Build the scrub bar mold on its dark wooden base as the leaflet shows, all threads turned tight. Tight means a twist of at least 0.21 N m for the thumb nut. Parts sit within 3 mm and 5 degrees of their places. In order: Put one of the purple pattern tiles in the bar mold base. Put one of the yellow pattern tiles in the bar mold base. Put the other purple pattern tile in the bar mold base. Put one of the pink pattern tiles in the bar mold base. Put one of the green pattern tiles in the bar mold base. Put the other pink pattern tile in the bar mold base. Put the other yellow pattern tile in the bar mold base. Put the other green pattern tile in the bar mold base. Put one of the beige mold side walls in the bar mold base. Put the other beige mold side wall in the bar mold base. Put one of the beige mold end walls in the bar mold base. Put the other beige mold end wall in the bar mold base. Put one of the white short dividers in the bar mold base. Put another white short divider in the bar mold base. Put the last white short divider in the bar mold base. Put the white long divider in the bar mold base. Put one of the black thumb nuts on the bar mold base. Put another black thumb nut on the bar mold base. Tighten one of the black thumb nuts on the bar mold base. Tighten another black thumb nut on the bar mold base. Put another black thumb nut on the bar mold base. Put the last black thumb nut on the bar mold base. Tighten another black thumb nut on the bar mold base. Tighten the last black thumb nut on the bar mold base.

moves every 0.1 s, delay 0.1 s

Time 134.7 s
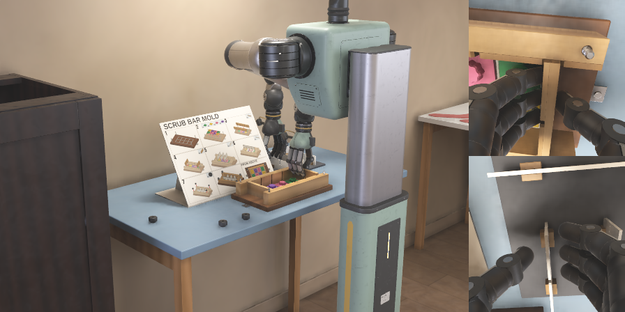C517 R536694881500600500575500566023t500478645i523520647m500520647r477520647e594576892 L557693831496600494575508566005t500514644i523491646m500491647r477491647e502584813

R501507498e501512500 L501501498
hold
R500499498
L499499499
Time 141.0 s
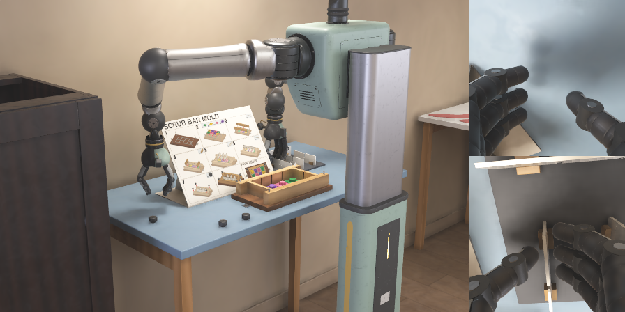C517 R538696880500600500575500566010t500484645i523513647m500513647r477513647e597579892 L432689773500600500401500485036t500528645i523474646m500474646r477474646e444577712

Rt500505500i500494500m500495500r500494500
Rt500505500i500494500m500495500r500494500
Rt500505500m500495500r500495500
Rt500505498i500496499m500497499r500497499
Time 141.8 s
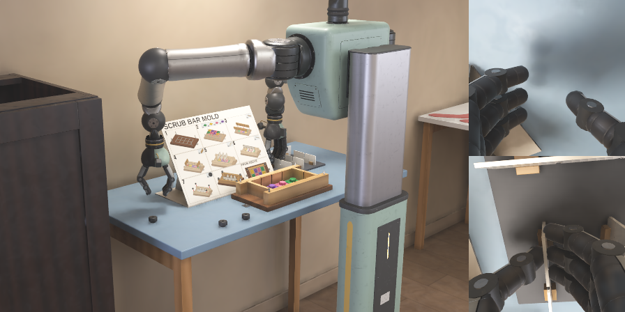C517 R538696880500600500575500566000t500491644i523506647m500506646r477506646e597579892 L432689773500600500401500485036t500528645i523474646m500474646r477474646e444577712

R501487499 L500498499
R501476497 L499498498
R502463489501500500500 L500499498500499500500
R505457478502500499500
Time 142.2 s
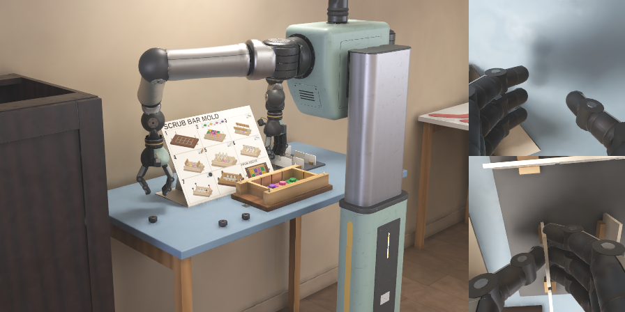C517 R538691880500600500575500566000t500492644i523506647m500506646r477506646e598576893 L431689773500600500401500485036t500528645i523474646m500474646r477474646e444577712

R508462463503500499500
R511474449503500499500
R512485441504500499500e471492490 L501499500
R512493439504500499500e461497486
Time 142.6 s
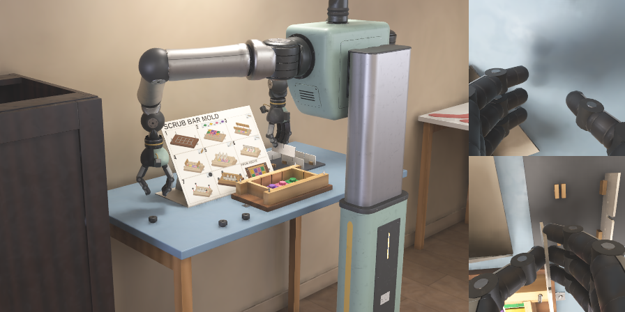C517 R541674861501600505575496566000t500492644i523506647m500506646r477506646e593567891 L431689773500600500401500484036t500528645i523474646m500474646r477474646e444577712

R511498438504500499500e452496481
R512501437503500499500e444494472
R512504439503500499500e442497466
R513507443502501499500e444496460
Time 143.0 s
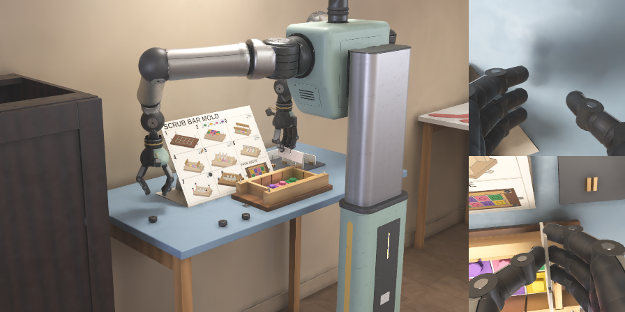C517 R544674838502599510575492566000t500492644i523506647m500506646r477506646e576565884 L431689773500600500401500484036t500528645i523474646m500474646r477474646e444577712

R509511460501501499500e459500467
R506514478
R504510493500500500500
R503504499t500527483
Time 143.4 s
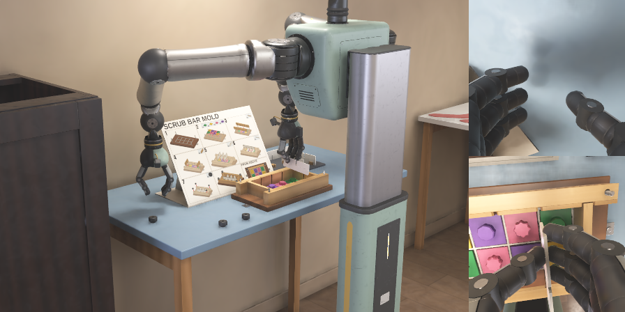C517 R547678820503599513575489565000t500492644i523506647m500506646r477506646e558566870 L431689772500600500401500484036t500528645i523474646m500474646r477474646e444577712

hold
hold
hold
hold
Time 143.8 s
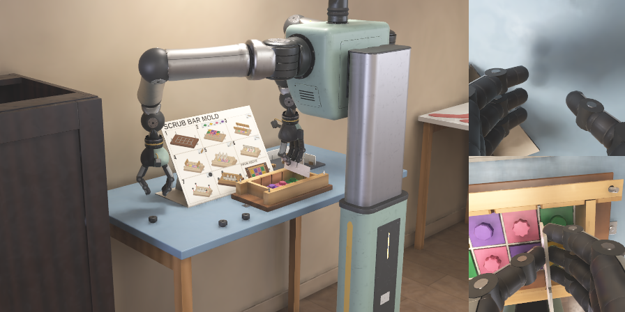C517 R548679820503599513575489565000t500492644i523506647m500506646r477506646e557567870 L431689773500600500401500484036t500528645i523474646m500474646r477474646e444577712

R501499500 L501499499
hold
hold
hold
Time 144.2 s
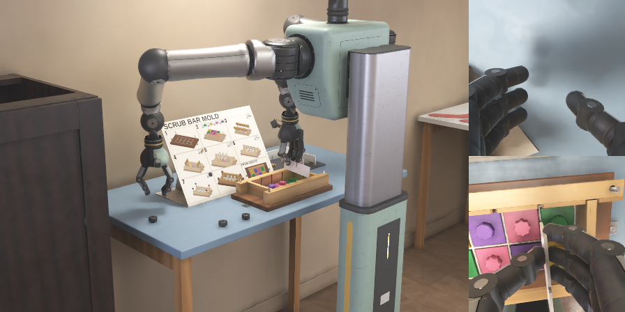C517 R547679820503599513575489565000t500492644i523506647m500506646r477506646e557567870 L431689773500600500401500484036t500528645i523474646m500474646r477474646e444577712

R502502502498500501500
R502504504497501502500
R502504503498501502500
R502503501
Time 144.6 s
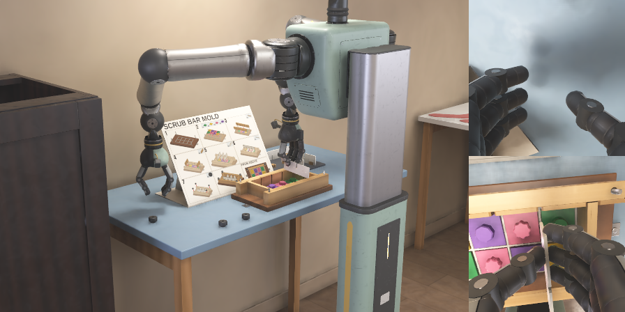C517 R547681821501599510576492565000t500492644i523506647m500506646r477506646e560569873 L431689773500600500401500484036t500528645i523474646m500474646r477474646e444577712

R501504499
R501505499
R502506498
R503506498
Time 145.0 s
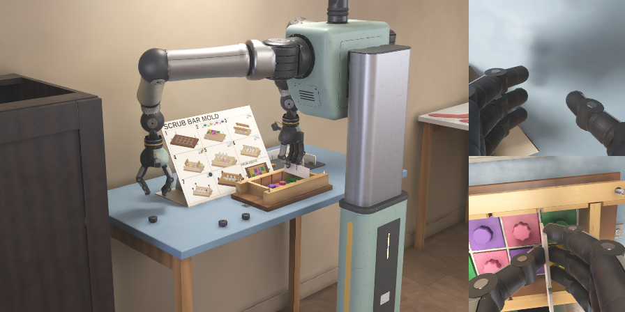C517 R547683821501599510576492565000t500492644i523506647m500506646r477506646e560570873 L431689772500600500401500484036t500528645i523474646m500474646r477474646e444577712

R503506499499500500500t500526484i500481490
R503506499499500499500
R502507500498500498500
R501507501497500498500
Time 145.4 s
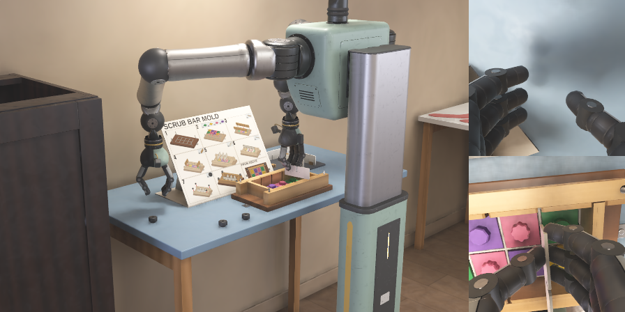C517 R548685820504600507575492565000t500492644i523506647m500506646r477505646e561572874 L431689773500600500401500484036t500528645i523474646m500474646r477474646e444577712

R500504502498500499500
hold
R501501500i500480489r500485493
hold
hold
